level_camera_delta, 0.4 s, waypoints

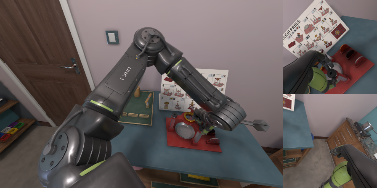R 496 322 -61, 0 100 0, 78 0 63, 96, tips 15 -12 123, 21 106 124, 4 106 125, -13 107 122, -28 104 102. L 278 423 289, 0 100 0, -32 0 -95, 30, tips 15 -24 124, 24 -69 125, 6 -69 126, -10 -40 66, -21 -39 59. Base. Head 51 38. Camera 573, 0 62 79, 100 0 0

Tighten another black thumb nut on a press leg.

R500500500 L501501500500392501499t500500500i499500500m500500500r500500500l500500500 B500500500
